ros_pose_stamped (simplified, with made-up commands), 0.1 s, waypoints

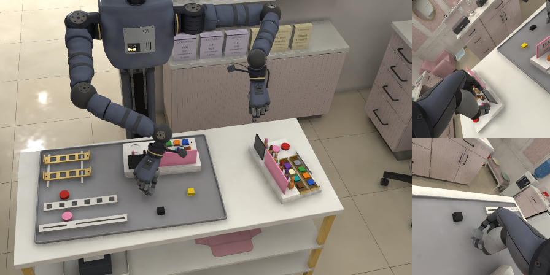R 639 -42 59, 1 0 -100, 72 -69 1, 9, tips 16 29 124, 15 63 125, 6 44 71, -10 40 62, -21 40 56. L 460 390 197, 0 0 -100, -100 10 -1, 21, tips 15 -22 124, 15 -72 125, 6 -44 74, -10 -40 66, -21 -39 60. Base. Camera 1764 -155 1468, -68 19 -71, 22 97 5
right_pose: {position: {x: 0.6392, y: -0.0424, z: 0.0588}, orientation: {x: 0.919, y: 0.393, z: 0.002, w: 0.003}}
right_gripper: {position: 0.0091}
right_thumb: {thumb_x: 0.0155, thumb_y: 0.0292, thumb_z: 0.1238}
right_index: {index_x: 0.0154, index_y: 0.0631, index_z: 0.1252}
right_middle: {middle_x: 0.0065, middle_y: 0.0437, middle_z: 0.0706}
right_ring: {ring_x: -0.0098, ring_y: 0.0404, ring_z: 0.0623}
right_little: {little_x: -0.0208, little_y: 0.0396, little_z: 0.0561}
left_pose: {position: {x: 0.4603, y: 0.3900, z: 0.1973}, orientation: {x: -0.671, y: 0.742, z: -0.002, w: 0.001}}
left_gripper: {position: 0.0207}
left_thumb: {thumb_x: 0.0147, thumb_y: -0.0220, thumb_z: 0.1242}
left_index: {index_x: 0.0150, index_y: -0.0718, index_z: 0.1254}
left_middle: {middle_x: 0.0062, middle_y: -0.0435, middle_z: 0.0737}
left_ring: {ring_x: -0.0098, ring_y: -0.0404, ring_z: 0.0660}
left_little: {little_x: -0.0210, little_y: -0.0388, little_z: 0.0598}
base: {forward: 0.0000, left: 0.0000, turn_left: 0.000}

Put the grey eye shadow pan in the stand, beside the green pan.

right_pose: {position: {x: 0.6224, y: -0.0377, z: 0.1063}, orientation: {x: 0.922, y: 0.388, z: 0.002, w: 0.002}}
right_gripper: {position: 0.0000}
right_thumb: {thumb_x: 0.0168, thumb_y: 0.0417, thumb_z: 0.1201}
right_index: {index_x: 0.0171, index_y: 0.0520, index_z: 0.1217}
right_middle: {middle_x: 0.0064, middle_y: 0.0436, middle_z: 0.0693}
right_ring: {ring_x: -0.0098, ring_y: 0.0404, ring_z: 0.0611}
right_little: {little_x: -0.0201, little_y: 0.0396, little_z: 0.0549}
left_pose: {position: {x: 0.4596, y: 0.3898, z: 0.1971}, orientation: {x: -0.671, y: 0.741, z: -0.002, w: 0.002}}
left_gripper: {position: 0.0210}
left_thumb: {thumb_x: 0.0149, thumb_y: -0.0223, thumb_z: 0.1242}
left_index: {index_x: 0.0149, index_y: -0.0707, index_z: 0.1254}
left_middle: {middle_x: 0.0061, middle_y: -0.0437, middle_z: 0.0740}
left_ring: {ring_x: -0.0099, ring_y: -0.0401, ring_z: 0.0653}
left_little: {little_x: -0.0207, little_y: -0.0388, little_z: 0.0598}
